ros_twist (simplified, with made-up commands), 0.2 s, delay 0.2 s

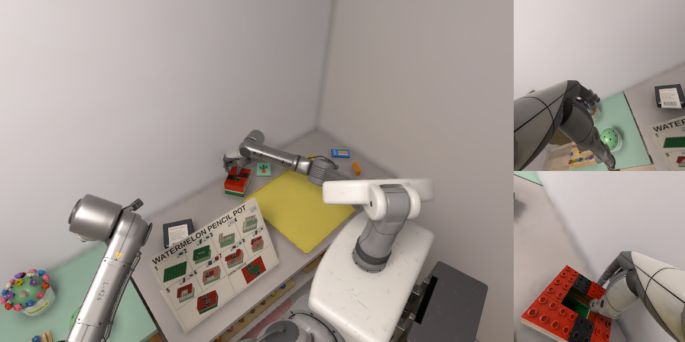R 806 -384 874, 0 0 -100, 93 36 0, 14, tips 15 30 134, 17 71 136, 7 48 68, -11 47 60. L 607 296 1239, 0 0 -100, -100 0 0, 104, tips 9 10 133, 25 -112 135, 6 -113 135, -11 -113 131. Base. Camera 17 417 1913, 46 -57 -68, -79 -62 -1

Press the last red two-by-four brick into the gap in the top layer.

right_twist: {linear: {x: 0.000, y: 0.001, z: -0.013}, angular: {x: 0.00, y: 0.00, z: 0.00}}
right_gripper: {position: 0.000}
right_thumb: {thumb_x: 0.000, thumb_y: 0.000, thumb_z: 0.000}
right_index: {index_x: 0.000, index_y: 0.000, index_z: 0.000}
right_middle: {middle_x: 0.000, middle_y: 0.000, middle_z: 0.000}
right_ring: {ring_x: 0.000, ring_y: 0.000, ring_z: 0.000}
left_twist: {linear: {x: 0.000, y: 0.000, z: 0.000}, angular: {x: 0.00, y: 0.00, z: 0.00}}
left_gripper: {position: 0.104}
left_thumb: {thumb_x: 0.000, thumb_y: 0.000, thumb_z: 0.000}
left_index: {index_x: 0.000, index_y: 0.000, index_z: 0.000}
left_middle: {middle_x: 0.000, middle_y: 0.000, middle_z: 0.000}
left_ring: {ring_x: 0.000, ring_y: 0.000, ring_z: 0.000}
cmd_vel: {linear: {x: 0.000, y: 0.000}, angular: {z: 0.00}}
